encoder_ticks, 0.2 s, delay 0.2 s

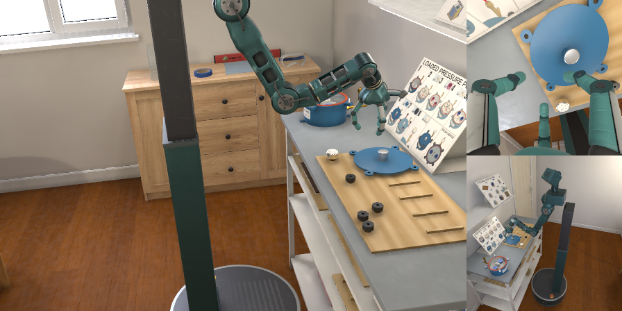R joints 7 20 97 26 -85 143, 532 -6 116, 0 1 -100, -82 -57 0, 73, tips 0 -44 152, 39 22 152, -39 23 153. Torso joints 796. Base. Camera -83 -1428 782, 8 89 -45, 99 -13 -8
2127,2271,3152,2342,1078,3679,73,0,-44,152,39,22,152,-39,23,153,796,0,0,2048

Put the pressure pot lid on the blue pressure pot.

2199,2278,3091,2293,1163,3735,73,0,-44,152,40,22,153,-39,23,153,796,0,0,2048
